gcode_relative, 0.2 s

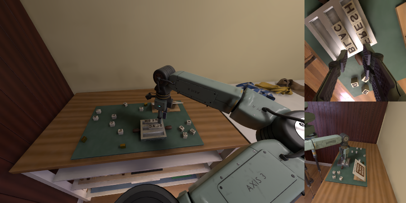R 612 -101 101, 0 0 -100, 87 -50 0, 31. Base. Camera 241 -10 515, 78 -9 -62, -11 -99 0

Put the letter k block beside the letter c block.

G91 G1 X5.7 Y-41.7 Z-0.5 A0.1 B0.0 C-17.7 S30.9
